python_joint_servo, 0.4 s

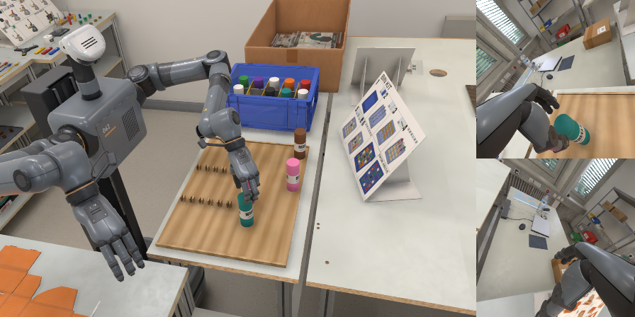R joints 77 119 -58 96 -85 78 -150, 481 -479 1229, 0 1 -100, 87 -49 -1, 96, tips 17 -13 122, 29 106 123, 6 107 125, -18 107 121. L joints 91 45 -81 104 71 -54 46, 595 -72 1052, 1 0 -100, -77 64 -1, 53, tips 16 -12 124, 27 -82 125, 6 -82 125, -13 -41 66. Torso joints 652. Camera 957 -864 1895, -33 70 -63, 93 36 -8
right.servo_j([1.348, 2.076, -1.010, 1.681, -1.490, 1.357, -2.611])
right.gripper.move(0.096)
right.move_thumb(0.017, -0.013, 0.122)
right.move_index(0.029, 0.106, 0.123)
right.move_middle(0.006, 0.107, 0.125)
right.move_ring(-0.018, 0.107, 0.121)
left.servo_j([1.592, 0.793, -1.408, 1.812, 1.242, -0.944, 0.804])
left.gripper.move(0.053)
left.move_thumb(0.016, -0.012, 0.124)
left.move_index(0.027, -0.082, 0.125)
left.move_middle(0.006, -0.082, 0.125)
left.move_ring(-0.013, -0.041, 0.066)
torso.move(0.652)

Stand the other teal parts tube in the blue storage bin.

right.servo_j([1.348, 2.078, -1.011, 1.682, -1.489, 1.356, -2.611])
left.servo_j([1.538, 0.778, -1.438, 1.810, 1.165, -0.907, 0.829])
left.gripper.move(0.055)
left.move_thumb(0.016, -0.011, 0.124)
left.move_middle(0.006, -0.083, 0.125)
left.move_ring(-0.013, -0.040, 0.066)
